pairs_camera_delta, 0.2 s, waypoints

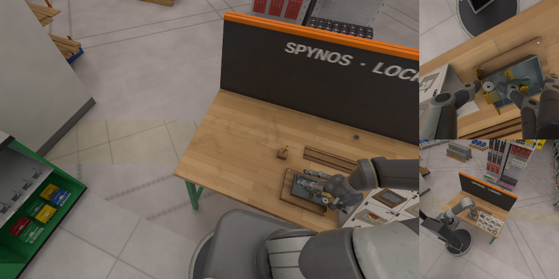R 472 244 803, 0 53 85, -63 -66 41, 32, tips 0 -29 176, 30 118 163, 0 26 178, -30 124 157. Base. Head 17 58. Camera 1736, 0 -54 -84

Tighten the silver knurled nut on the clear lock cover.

position x=+0 y=+0 z=+0 rotation rx=+0.0 ry=-13.5 rz=-21.3 grip=-1 thumb thumb_x=+0 thumb_y=+0 thumb_z=+0 index index_x=+0 index_y=+4 index_z=-3 middle middle_x=+0 middle_y=+0 middle_z=+0 ring ring_x=+0 ring_y=+0 ring_z=+0
